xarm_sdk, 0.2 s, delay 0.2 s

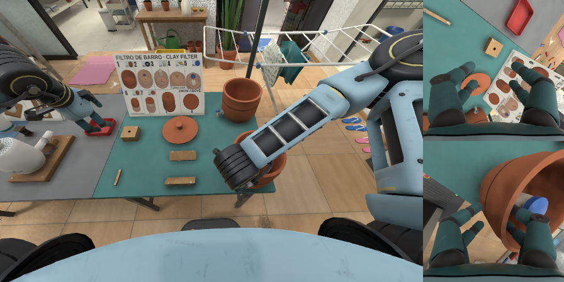R 291 -115 135, 27 -27 -92, 65 -66 39, 36, tips 19 -26 131, 19 26 131, -19 26 131, -19 -26 131. L 463 351 251, 41 12 -90, 78 46 42, 58, tips 19 37 131, 19 -38 131, -19 -37 131, -19 37 131. Base. Camera 124 -2 590, 55 -3 -83, -5 -100 0
right.set_servo_cartesian([290.9, -115.3, 134.8, 157.2, -0.1, 44.7])
right.set_gripper_position(274)
right.move_thumb(18.6, -26.2, 131.1)
right.move_index(18.6, 26.1, 131.1)
right.move_middle(-18.6, 25.7, 131.2)
right.move_ring(-18.6, -26.0, 131.2)
left.set_servo_cartesian([463.2, 351.0, 251.3, 155.3, 5.4, 118.2])
left.set_gripper_position(443)
left.move_thumb(18.8, 36.7, 130.8)
left.move_index(18.6, -37.6, 130.7)
left.move_middle(-18.6, -37.1, 130.7)
left.move_ring(-18.6, 37.1, 130.6)
base.move(0.0, 0.0, 0.0)

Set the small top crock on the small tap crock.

right.set_servo_cartesian([290.4, -115.3, 115.4, 157.3, -0.4, 44.8])
right.set_gripper_position(272)
right.move_index(18.6, 26.0, 131.3)
right.move_middle(-18.6, 26.0, 131.3)
right.move_ring(-18.6, -26.2, 131.2)
left.set_servo_cartesian([463.1, 350.9, 251.3, 155.3, 5.4, 118.2])
left.set_gripper_position(444)
left.move_thumb(18.3, 37.0, 130.5)
left.move_index(18.6, -38.1, 130.8)
left.move_middle(-18.6, -38.0, 130.7)
left.move_ring(-18.6, 37.8, 130.6)
base.move(-0.1, 0.0, 0.0)
